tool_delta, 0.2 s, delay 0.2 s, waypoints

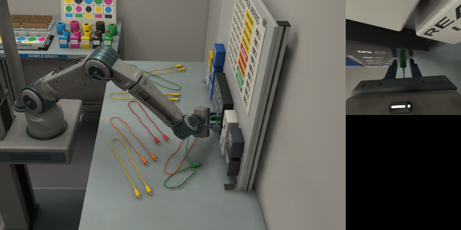R 200 899 1214, 55 38 75, 3 88 -47, 34. Base. Camera 968, 3 59 81, 100 -4 0

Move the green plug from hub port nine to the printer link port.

R497494502438499457500 B500500500
